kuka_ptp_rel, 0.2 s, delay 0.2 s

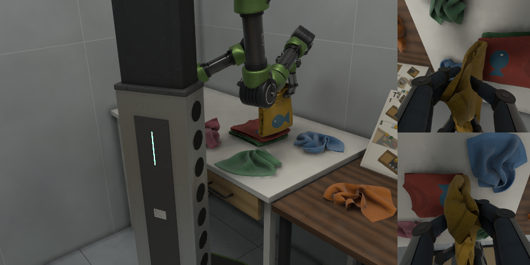R joints 12 2 116 40 -109 119, 447 -236 983, -10 -2 -100, -37 -93 6, 5, tips 0 -10 144, 12 13 147, -12 11 146. L joints -59 10 104 -27 -107 -71, 348 -189 969, 3 -41 -91, 59 74 -32, 2, tips 0 7 142, 12 -12 145, -12 -12 146. Torso joints 715. Base. Camera -1097 -645 1479, 82 43 -38, 45 -89 -5

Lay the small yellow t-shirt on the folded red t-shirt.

R: PTP_REL {A1 -3.00, A2 1.62, A3 -2.68, A4 -2.34, A5 0.00, A6 1.77}
R: GRIP(0.0)
R: SET_index({index_x 0.0, index_y -1.0, index_z -0.6})
R: SET_middle({middle_x 0.0, middle_y -1.1, middle_z -0.6})
L: PTP_REL {A1 1.96, A2 -1.05, A3 0.60, A4 1.57, A5 1.20, A6 -1.19}
L: GRIP(0.0)
